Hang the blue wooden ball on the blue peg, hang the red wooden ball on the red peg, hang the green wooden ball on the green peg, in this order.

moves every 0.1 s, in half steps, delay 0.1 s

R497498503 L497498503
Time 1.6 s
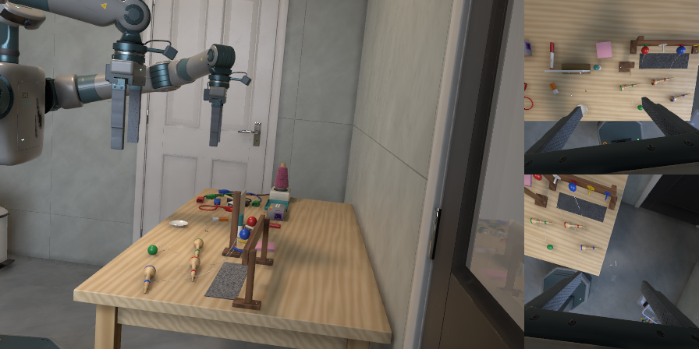C509 R429532518500600500504500400128e347455495 L466540642500600500503500400128e411489706

hold
R497496497
R496494490500502497500
R494494483501504496500
R493494473503504494500
R490494465503506494500
R490492456503506492500
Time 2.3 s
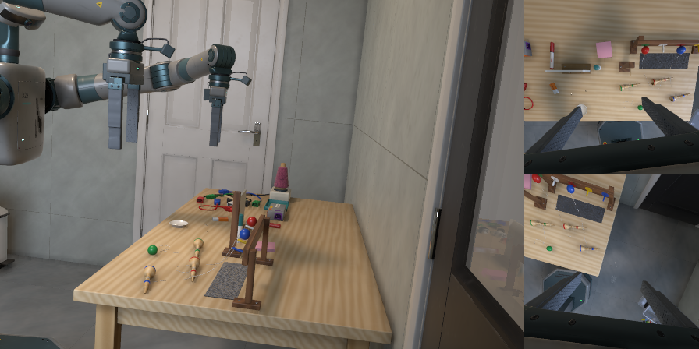C509 R429531516502600501502501400128e345457493 L466540642500600500503500400128e411489706

R488492450503508492500
R486496443504510490500
R483500438506510489500
R482504433507510487500
R481508432509510489500
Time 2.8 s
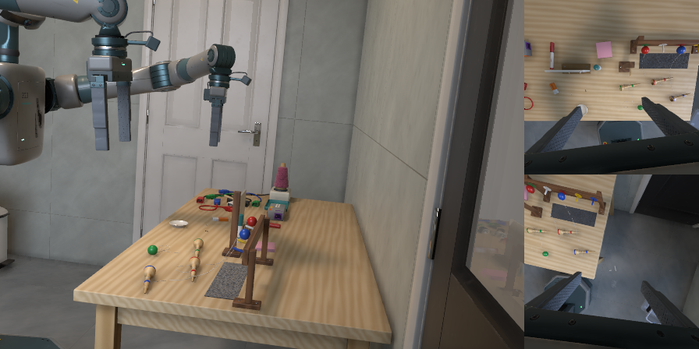C509 R427531504509600504496504400128e337463486 L466540642500600500503500400128e411489706

R482514431509512489500
R482522431510512487500
R483530435510512487500
R485538439513510487500
R489546446513510487500
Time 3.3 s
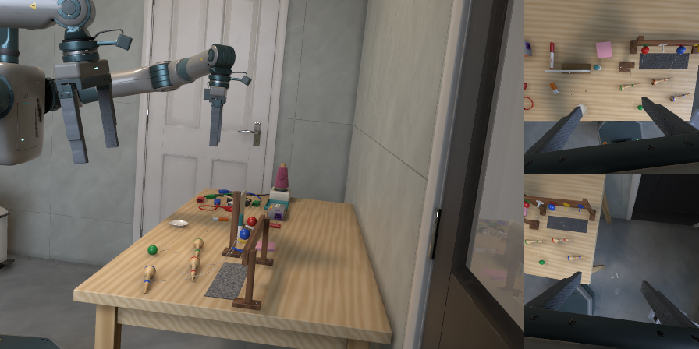C509 R424535489519598511489513401128e326478477 L466540642500600500503500400128e411489706

R495556455514508489500
R502564465514506489500
R510570476514504489500
R520574492514502489500
R530576507514500489500e521622493
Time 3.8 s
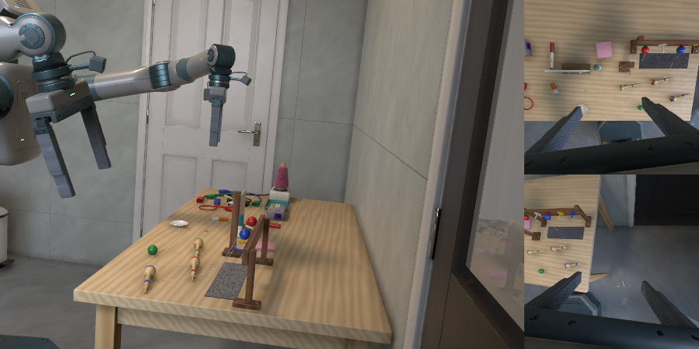C509 R424547479528594520485525404128e321502470 L466540642500600500503500400128e411490706

R538576521516498490500e534622503
R549576538517494489500e548630512
R560572556514492489500
R575566573514490489500
R586554587511488489500
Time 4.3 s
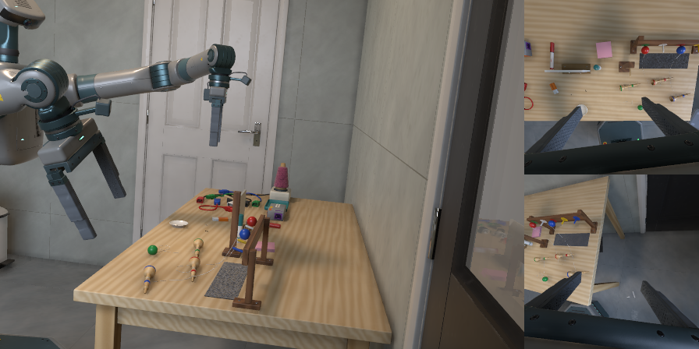C509 R433563484534588532490537408128e328527471 L466540642500600500503500400128e411489706

R594544601511486489500
R597536612510484490500
R595534619507486493500
R595530625504488499500
R593530628500490503500
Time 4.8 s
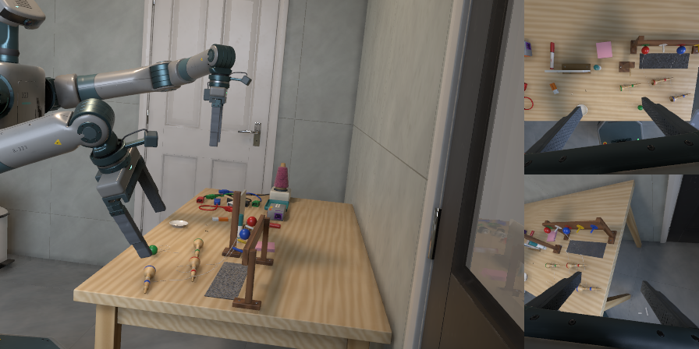C509 R453574504536583543502545411128e348547481 L466540642500600500503500400128e411489706

R588528626497492508500
R581526625491496511500
R574522621487498515500
R567518616483502517500
R563512609480504517500
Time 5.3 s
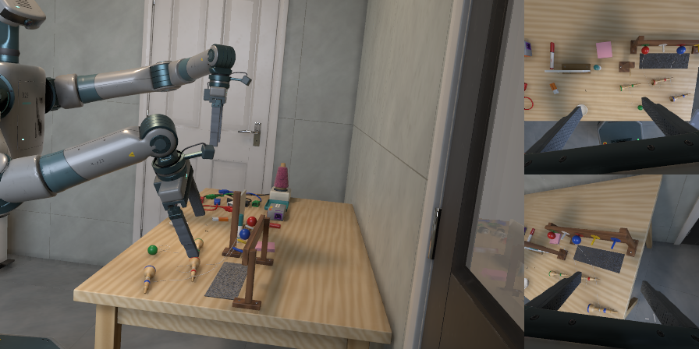C509 R472581531528586542504543410128e373553497 L466540642500600500503500400128e411489706

R556504602477504514500
R550496594476504513500
R545486585474506511500
R541478578474506508500
R535472572475506506500
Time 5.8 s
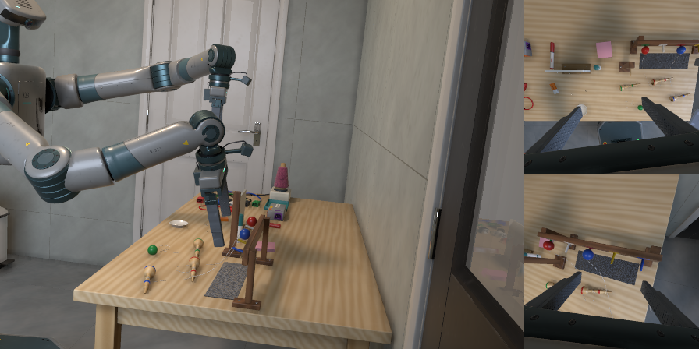C509 R485582552518594527497528404128e394549516 L466540642500600500503500400128e411489706

R531468562475506503500
R527466555476506501500
R524464547477506500500
R520466540480506500500e534460554
R514470534483504497500e529464544
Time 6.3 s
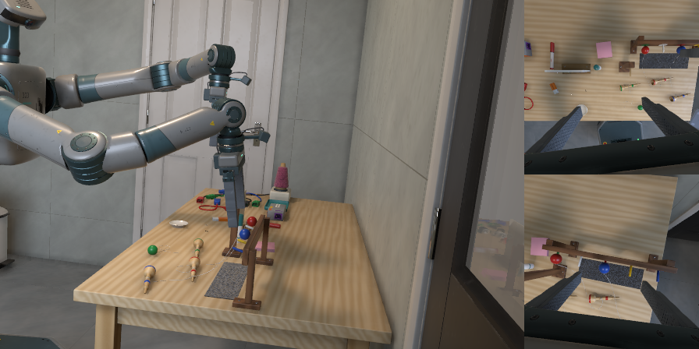C509 R492576565516598509492510401128e406540532 L466540642500600500503500400128e411489706

R511474528486504497500
R507478521490502499500
R506484514493502499500
hold
R499496504
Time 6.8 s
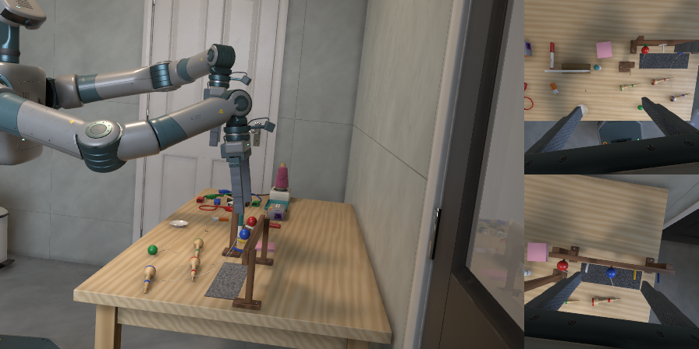C509 R495571570517599499489501401128e410535539 L466540642500600500503500400128e411489706

hold
hold
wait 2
R494496503
R494494503
hold
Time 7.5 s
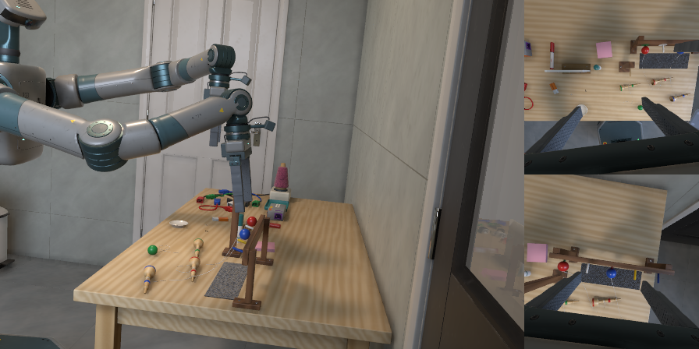C509 R495571571517599498489500401128e410534539 L466540642500600500503500400128e411489706

hold
hold
hold
R499508501500500500487
R500520503500500500460
R504542501500500500460
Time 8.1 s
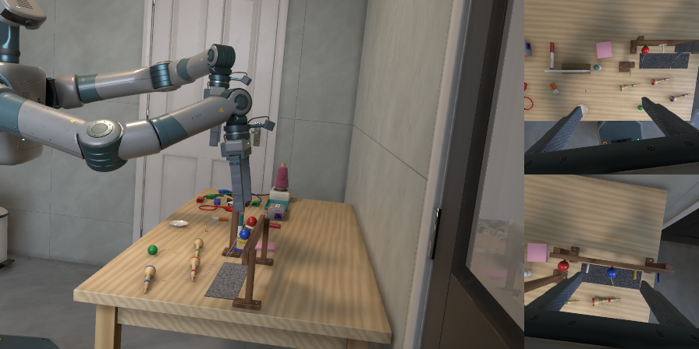C509 R495571571517599498489500401107e410534539 L466540642500600500503500400128e411489706

R507558501500500500460
R508568500499500499467
R507568501
R506562503
R504552501
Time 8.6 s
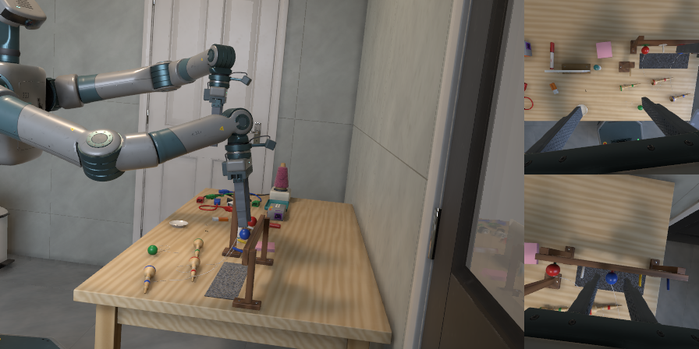C509 R497585571517599498489500401050e409540540 L466540642500600500503500400128e411489706

R503542500
R500532500
R499518501
hold
hold
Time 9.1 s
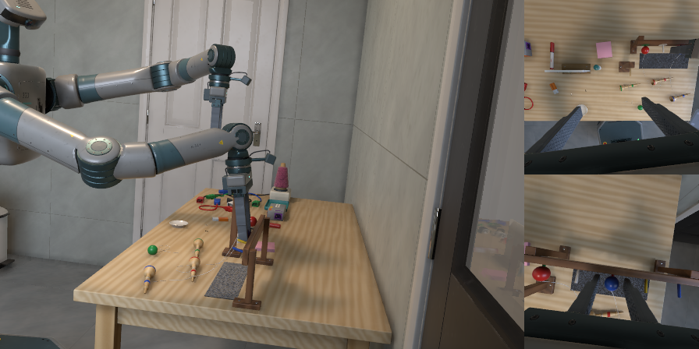C509 R498593571517598498489500401050e408545541 L466540642500600500503500400128e411489706

R497498503500500500471
hold
hold
hold
hold
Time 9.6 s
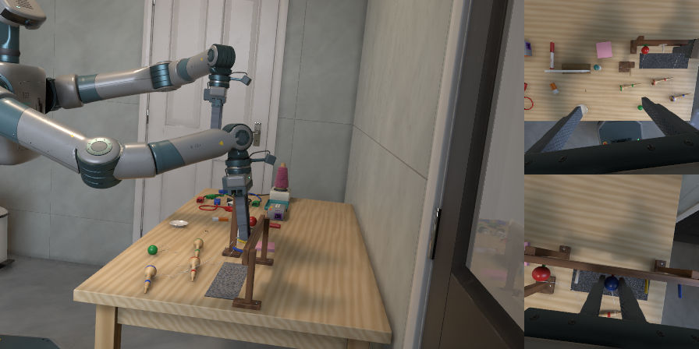C509 R498593571517598498489500401028e408545541 L466540642500600500503500400128e411489706

hold
R499496501500500500490
hold
hold
hold
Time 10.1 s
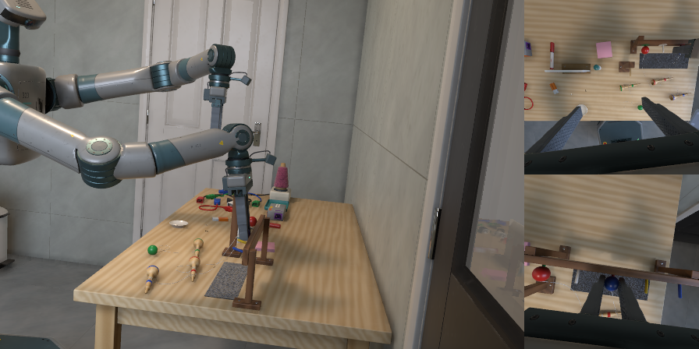C509 R498593571517599498489500401028e409545541 L466540642500600500503500400128e411489706

R496496501
R487494501
R477492503
R460488505
R448484507
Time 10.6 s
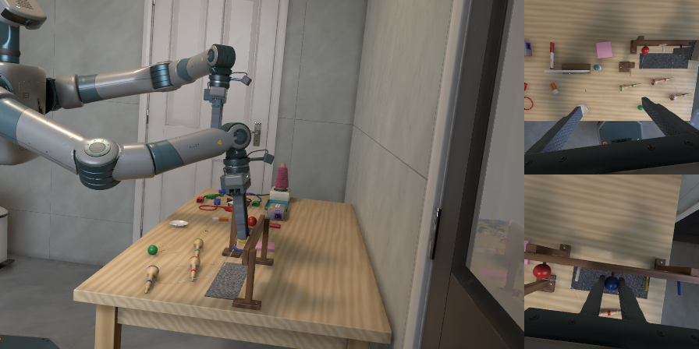C509 R496592571517598498489500401028e408546540 L466540642500600500503500400128e411489706

R438482505e478514460
R435484497
R446486474501502501500
R462490447
R475494415
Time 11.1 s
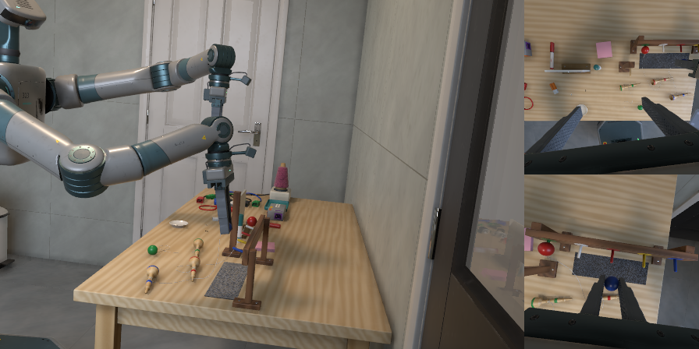C509 R484589569518598498489500401028e403549530 L466540642500600500503500400128e411489706

R479496391500502503500
R481496378
R481496378499504501500
R492500395
R505502419
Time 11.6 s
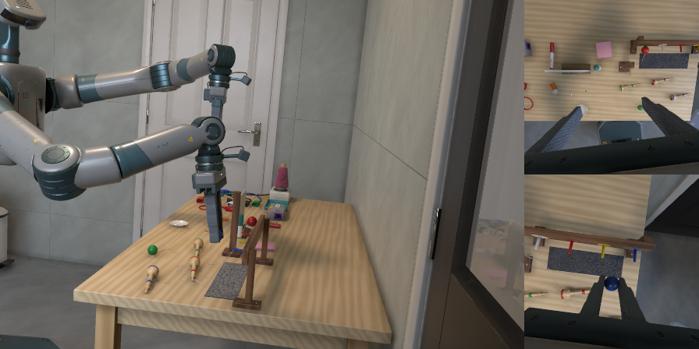C509 R480589546516599498487500401028e395548517 L466540642500600500503500400128e411489706

R516504451
R520502475
R516502493
hold
R501498501
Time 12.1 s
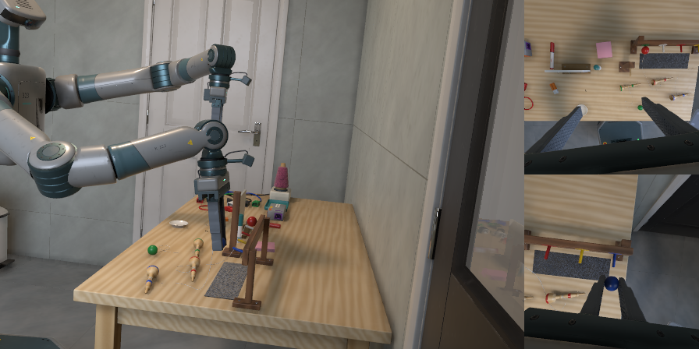C509 R484590537516599498486500401028e394547515 L466540642500600500503500400128e411489706

hold
hold
hold
hold
hold
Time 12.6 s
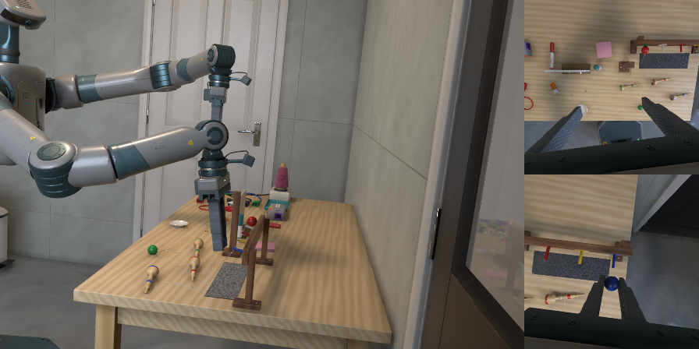C509 R484590537516599497486500401028e394546515 L466540642500600500503500400128e411489706

hold
hold
hold
hold
R506498503
R513500501
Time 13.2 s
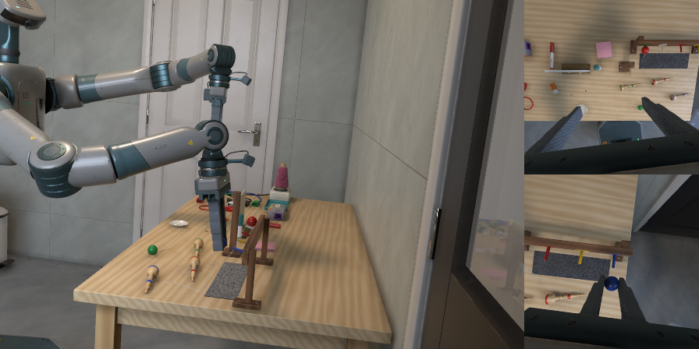C509 R484590537516599497486500401028e394546515 L466540642500600500503500400128e411489706

R520502500
R523502500
R524502499
R524502499
R524504499
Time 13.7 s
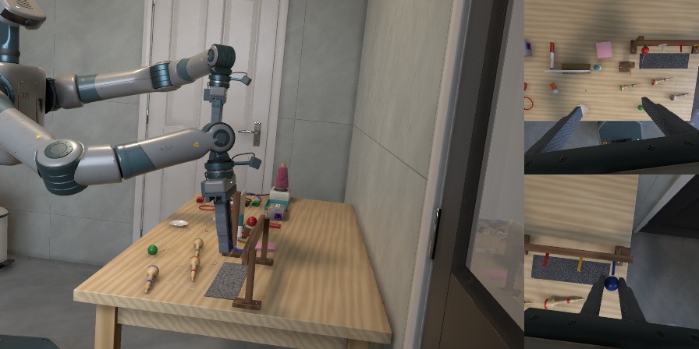C509 R488591537516599498487500401028e397545518 L466540642500600500503500400128e411489706

R523504500
R520502500
R517500500
R510500501
hold
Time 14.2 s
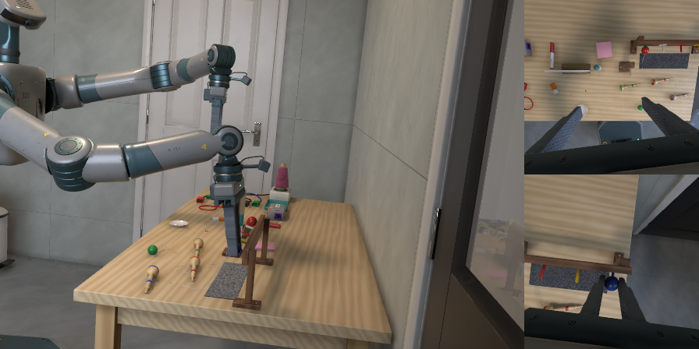C509 R493592536516599498487500401028e400544522 L466540642500600500503500400128e411489706

hold
hold
R499498501500500500523
hold
hold
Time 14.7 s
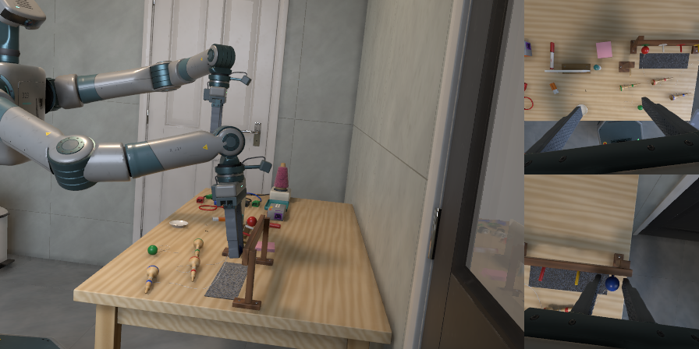C509 R494593536516599498486500401051e400543523 L466540642500600500503500400128e411489706

hold
hold
hold
hold
hold
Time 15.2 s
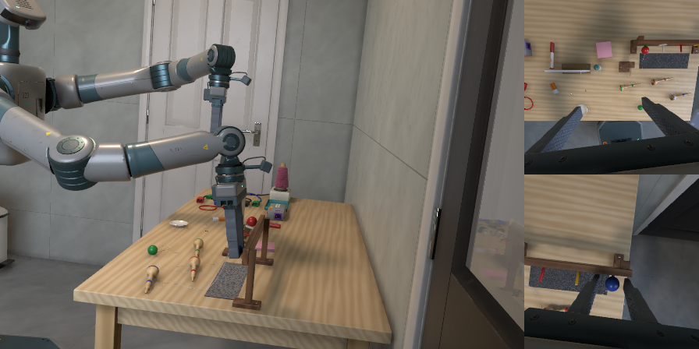C509 R494593536516599498487500401051e400543523 L466540642500600500503500400128e411489706

hold
R496496499
hold
hold
hold
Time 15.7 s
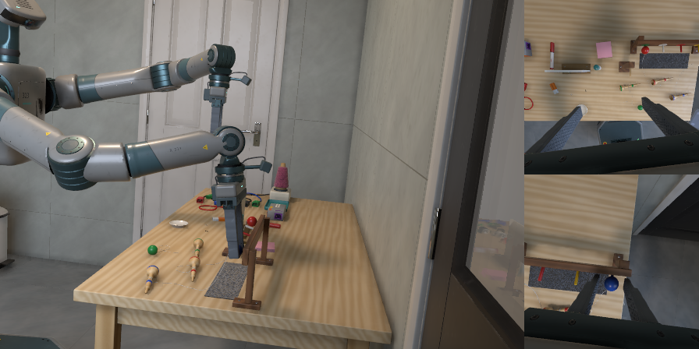C509 R494593536516599498486500401051e400543523 L466540642500600500503500400128e411489706

R497498503
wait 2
R497488503
R496476501
R494454503
R491436503
R493424507
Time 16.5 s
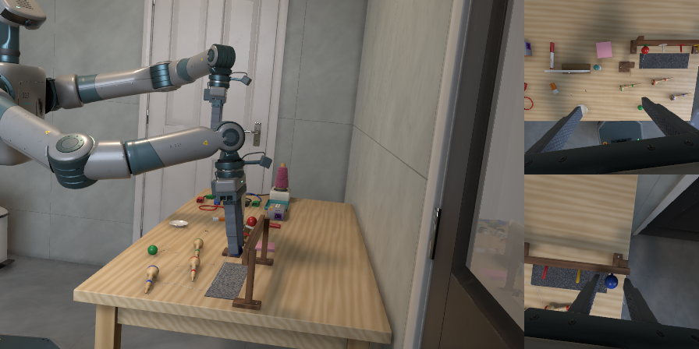C509 R493589536516599498487500401051e400542522 L466540642500600500503500400128e411489706

R493426516e511462506
R498446538
R501466564
R507486592500498500500
R509494612
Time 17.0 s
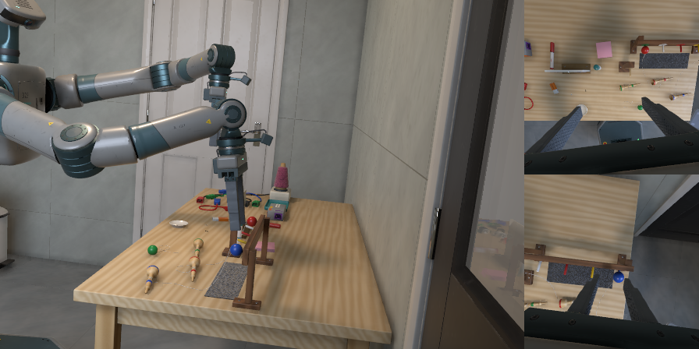C509 R493577542516599498486500401051e403536524 L466540642500600500503500400128e411489706

R511498625
R511498630
R511498630
R512498632501498499500
R511498633
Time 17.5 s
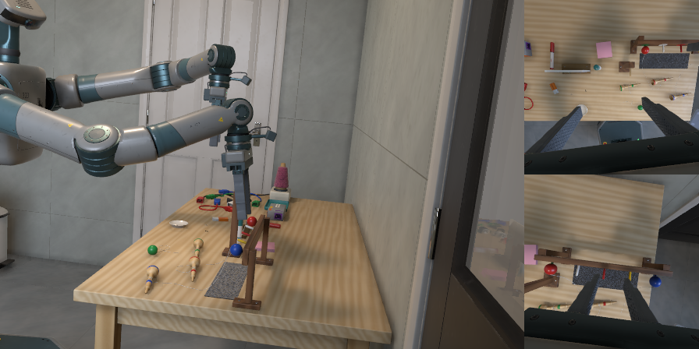C509 R496577568517599498487500401051e409537538 L466540642500600500503500400128e411489706

R511498630e531486591
R511498630499498499500
R511498625
R509504609
R508516588
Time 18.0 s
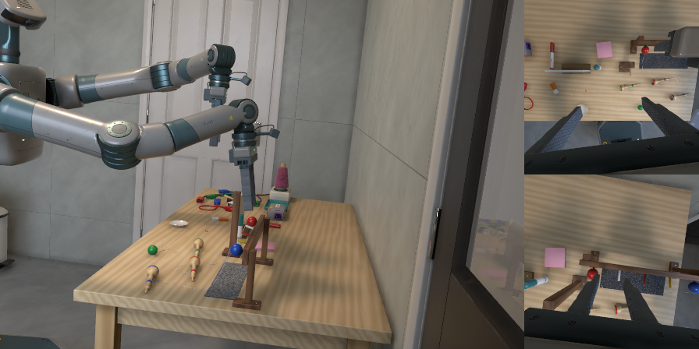C509 R499577596517599498488500401051e415535556 L466540642500600500503500400128e411489705

R505536557
R505556531
R504562513
R503558503
R501544501
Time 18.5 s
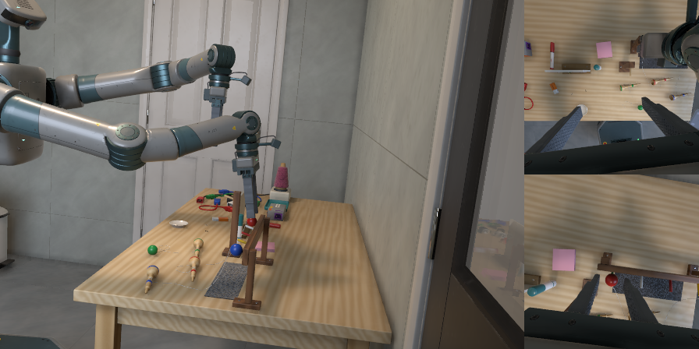C509 R501587606517599498489500401051e416538567 L466540642500600500503500400128e411489706

R500532500
R499518501
hold
hold
hold
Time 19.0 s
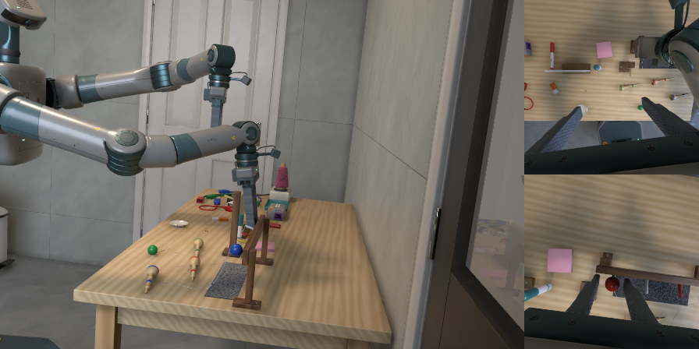C509 R502593606517598498489500401051e415541568 L466540642500600500503500400128e411489706

hold
hold
R496496499
hold
hold
R497498500
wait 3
R497496500500500500471
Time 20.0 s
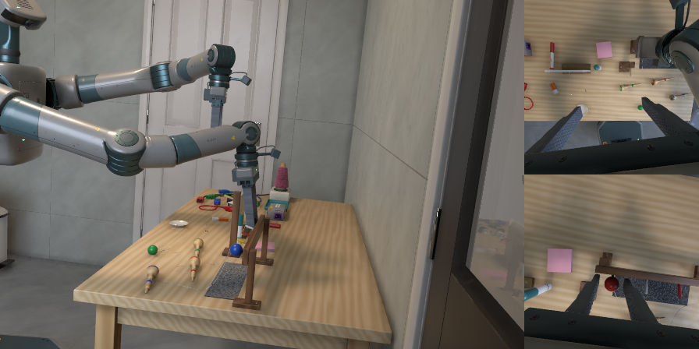C509 R502593605517598498489500401051e415541567 L466540642500600500503500400128e411489706

hold
hold
hold
hold
hold
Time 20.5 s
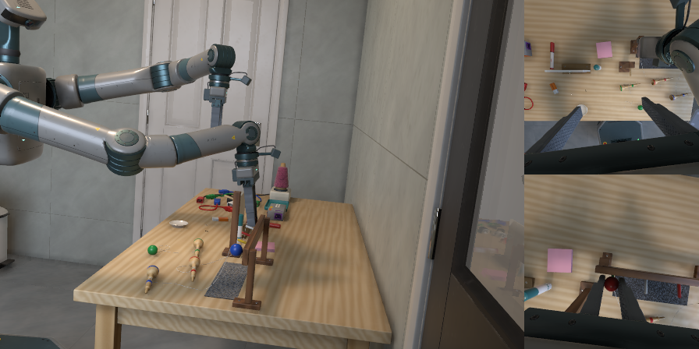C509 R502593605517598498489500401028e415541567 L466540642500600500503500400128e411489706

R497498500500500500490
hold
hold
hold
R487494501
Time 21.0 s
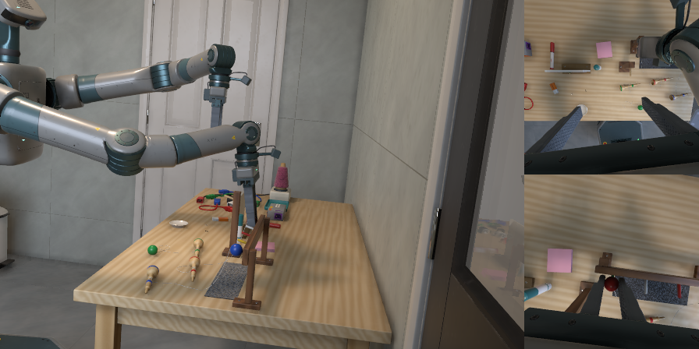C509 R502593605517599498489500401028e415541568 L466540642500600500503500400128e411489706

R476492504
R459488504
R446484505
R438482502e488522459
R435482497
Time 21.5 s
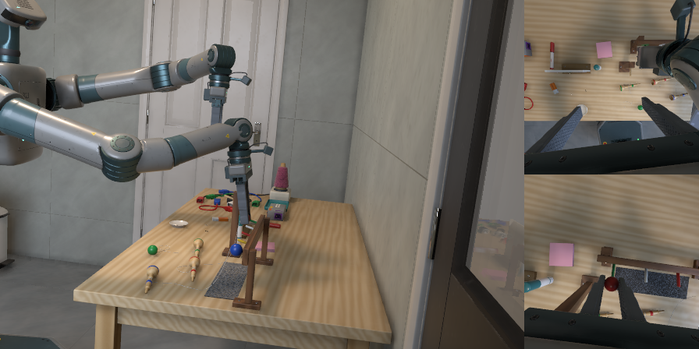C509 R495591606518598498489500401028e414544563 L466540642500600500503500400128e411489706

R448486473501502501500
R461490446500504503500 L497498500
R474494414
R479494391500504503500
R482496377501504501500
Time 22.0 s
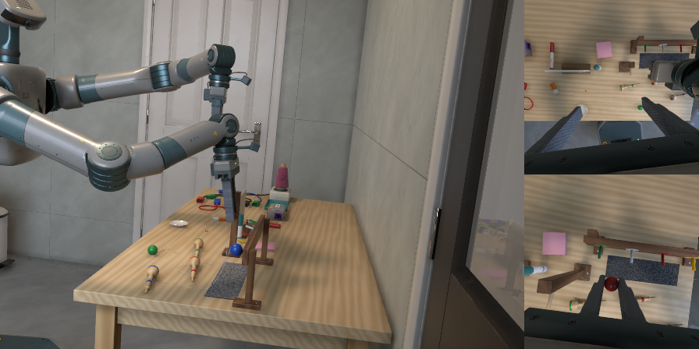C509 R486589596517598498487500401028e410549551 L466540642500600500503500400128e411489705

R482496377500506500500
R494498394
R503502418499504501500
R516504451
R521504473
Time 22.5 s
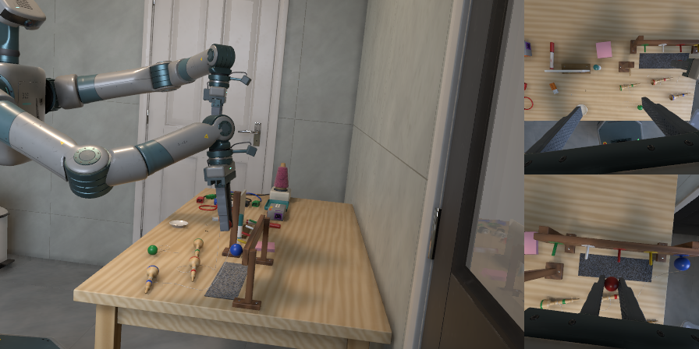C509 R485589573517599498484500401028e404550535 L466540642500600500503500400128e411489705

R517502492
hold
hold
hold
hold
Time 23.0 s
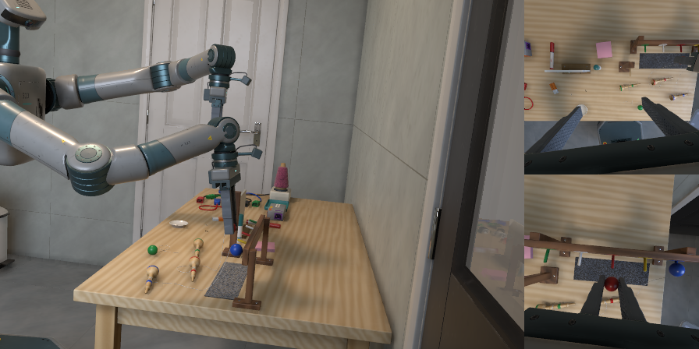C509 R488590571516599497484500401028e405549535 L466540642500600500503500400128e411489705

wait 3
R499496504
hold
R499498504
hold
hold
R504498501
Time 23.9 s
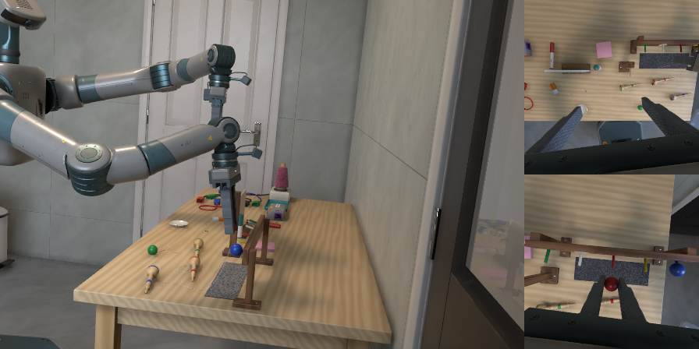C509 R488590572516599497484500401028e405549535 L466540642500600500503500400128e411489705

R511500500
R520502500
R523504500
R523504500
R523504500
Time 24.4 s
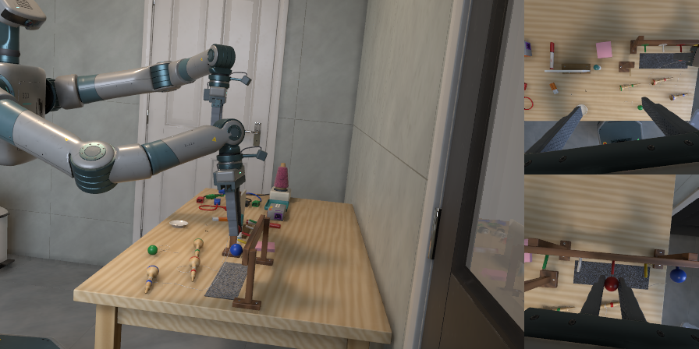C509 R492591571516599497484500401028e406547537 L466540642500600500503500400128e411489705

R523504497
R524504499
R521504499
R517502500
hold
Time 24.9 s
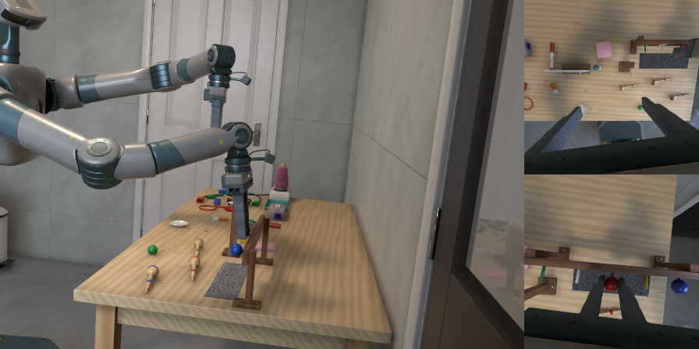C509 R497592571516599497484500401028e409545541 L466540642500600500503500400128e411489705

hold
R499498501
hold
hold
R499498501500500500523
hold
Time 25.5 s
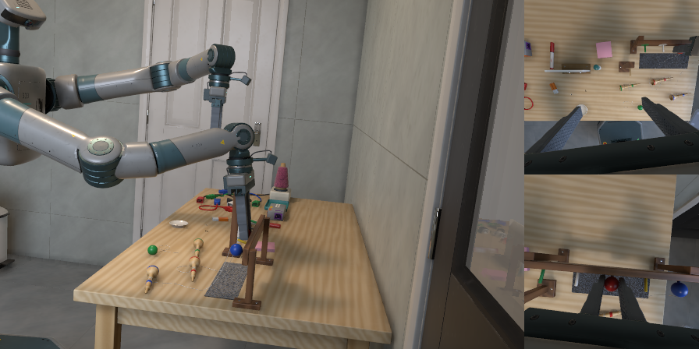C509 R498592570516599497484500401029e409545542 L466540642500600500503500400128e411489705

hold
hold
hold
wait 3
R496488501
R494474503
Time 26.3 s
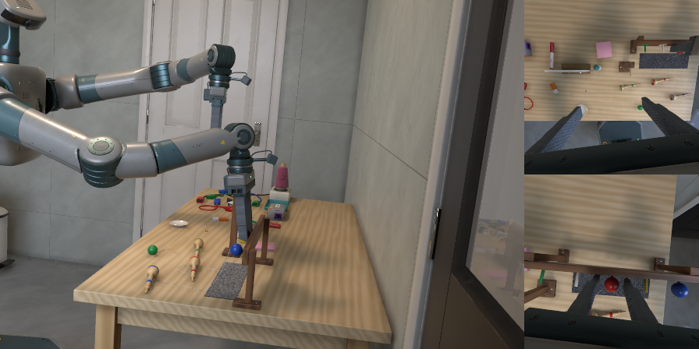C509 R498593570516599497484500401051e409545542 L466540642500600500503500400128e411489705

R494450503e506472500
R493434504500500497500e509464497
R487426504
R479432510500498497500
R463460520500496494500
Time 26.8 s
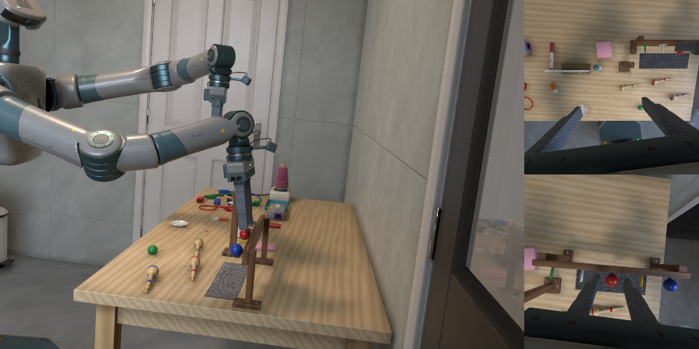C509 R497583571517598497484500401051e410540541 L466540642500600500503500400128e411489705

R445488529500494494500
R422514541500494492500e471542456
R404526550500492492500e465542447
R392534559500492492500e462532442
R387538562501492493500e465526447
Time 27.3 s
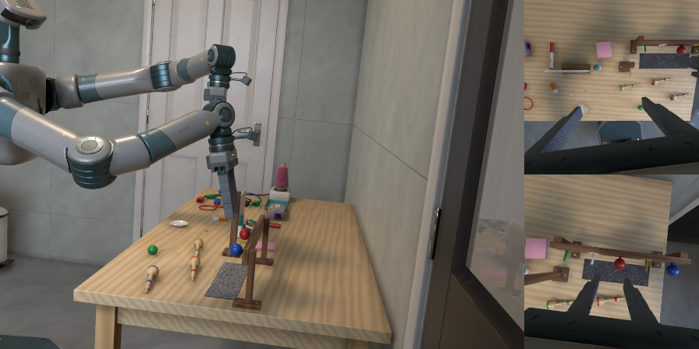C509 R485580577523597498487500401051e405545532 L466540642500600500503500400128e411489705

R384540562501492493500e466532460
R382538563501490493500e472526469
R382538563500490492500e476520473
R385538563500490492500e480520483
R384540562499492493500
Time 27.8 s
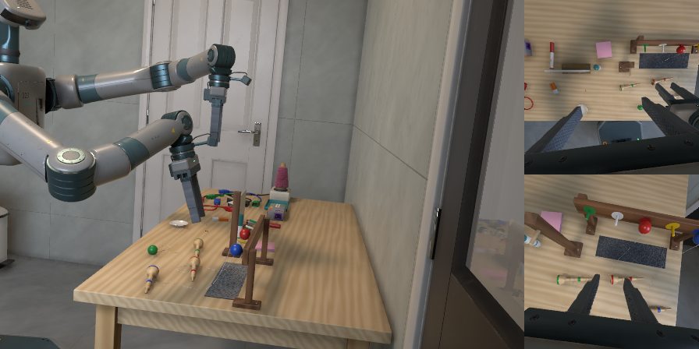C509 R462588590530595499494501400051e398551523 L466540642500600500503500400128e411489705

R385538563499492493500e490526501
R387540562499492493500e497518508
R394542557500492492500e497522511
R416554546501492493500e490536513
R440562534500494494500e484544510
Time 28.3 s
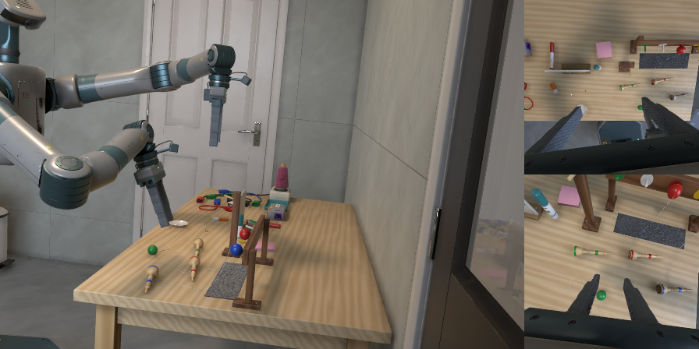C509 R438597602537593500499500400051e395555522 L466540642500600500503500400128e411489705

R467556518500496497500
R484542510500496497500
R494522503
hold
hold
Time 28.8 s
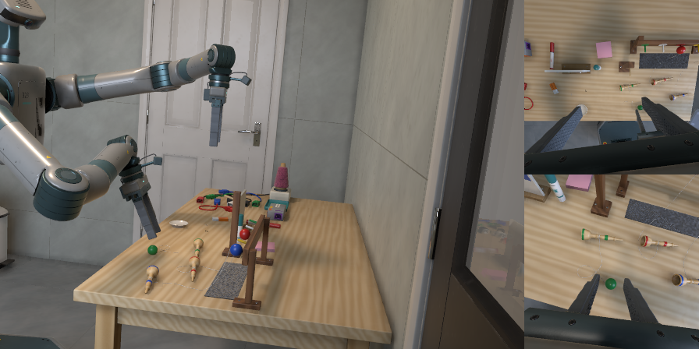C509 R431608606540592501503500400051e392562523 L466540642500600500503500400128e411489705

hold
R499506501499500499500
R499516501500500497500
R497530503499500496500
R497538500500500494500
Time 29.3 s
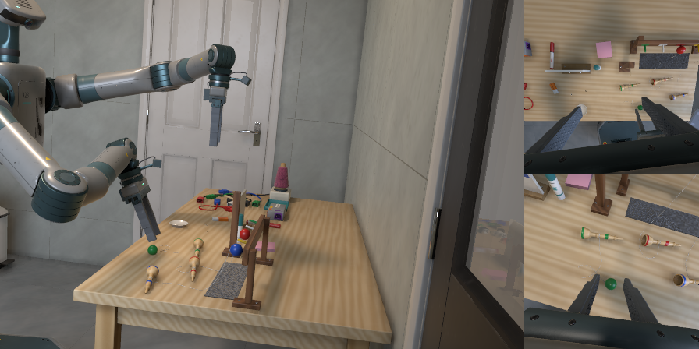C509 R431610607541591501503500400051e392563523 L466540642500600500503500400128e411489705

R497544500
R497544500
R499538501
R499528501
R499516501
